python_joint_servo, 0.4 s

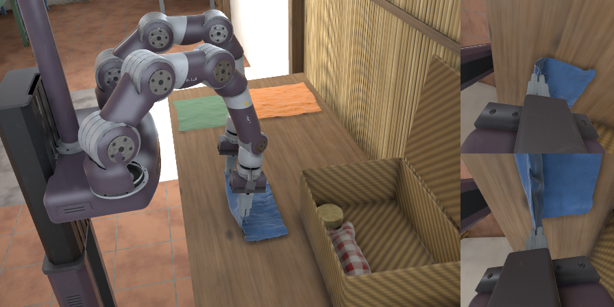R joints -28 47 41 76 1 28 -63, 362 -29 114, -18 -9 -98, 98 0 -18, 2. L joints 4 56 27 93 -1 16 87, 358 213 93, -22 -1 -98, 98 0 -22, 2. Torso joints 882. Base. Camera 204 -1091 1011, 10 83 -54, 98 -17 -8
right.servo_j([-0.483, 0.823, 0.712, 1.325, 0.011, 0.486, -1.108])
right.gripper.move(0.002)
left.servo_j([0.075, 0.972, 0.473, 1.630, -0.019, 0.285, 1.516])
left.gripper.move(0.002)
torso.move(0.882)
base.move(0.000, 0.000, 0.000)

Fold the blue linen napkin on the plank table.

right.servo_j([-0.476, 0.816, 0.726, 1.330, 0.004, 0.435, -1.108])
right.gripper.move(0.001)
left.servo_j([0.076, 0.965, 0.487, 1.638, -0.021, 0.230, 1.517])
left.gripper.move(0.001)
